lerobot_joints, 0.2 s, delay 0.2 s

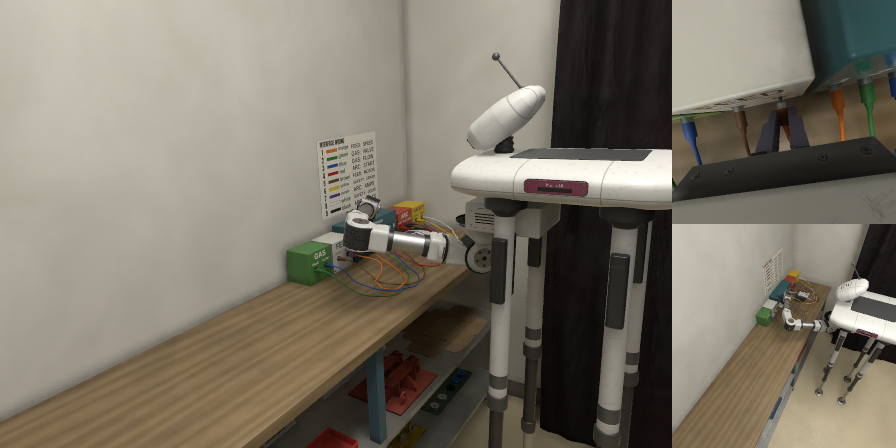R joints -40 101 87 107 102 81 -70, 800 -119 63, 42 0 -91, 1 -100 0, 13. Torso joints 557. Base. Camera -293 1315 668, 61 -75 -26, -78 -62 -7
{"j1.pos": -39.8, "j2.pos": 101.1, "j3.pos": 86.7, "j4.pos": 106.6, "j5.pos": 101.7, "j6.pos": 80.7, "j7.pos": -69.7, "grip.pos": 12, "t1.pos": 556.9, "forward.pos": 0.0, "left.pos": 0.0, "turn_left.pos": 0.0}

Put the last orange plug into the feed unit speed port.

{"j1.pos": -38.8, "j2.pos": 100.9, "j3.pos": 87.1, "j4.pos": 104.1, "j5.pos": 101.8, "j6.pos": 80.4, "j7.pos": -68.6, "grip.pos": 0, "t1.pos": 556.9, "forward.pos": 0.0, "left.pos": 0.0, "turn_left.pos": 0.0}
